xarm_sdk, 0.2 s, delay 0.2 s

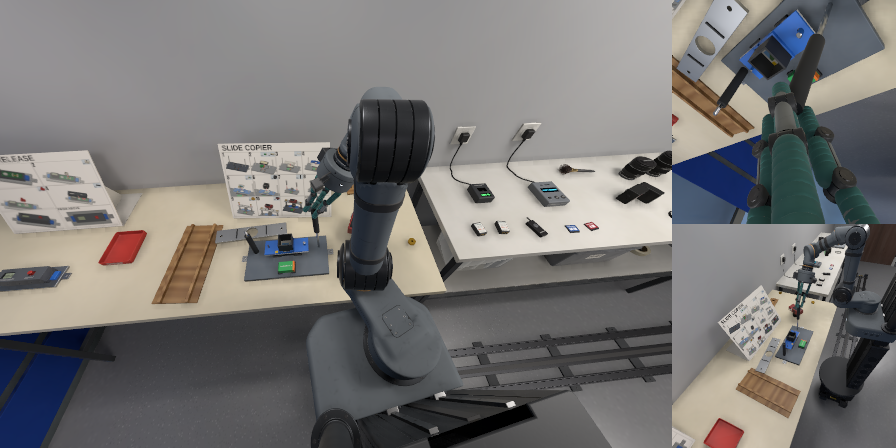R 457 120 236, 9 46 -88, -11 -87 -47, 22. Base. Head -13 54. Camera 11 152 760, 58 -14 -80, -23 -97 0
arm.set_servo_cartesian([457.4, 120.0, 236.3, -151.9, -1.4, -8.2])
arm.set_gripper_position(148)
base.move(0.0, 0.0, 0.0)
head.move(-13.3, 53.6)

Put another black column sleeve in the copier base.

arm.set_servo_cartesian([457.3, 119.9, 185.6, -151.8, -1.2, -8.2])
arm.set_gripper_position(96)
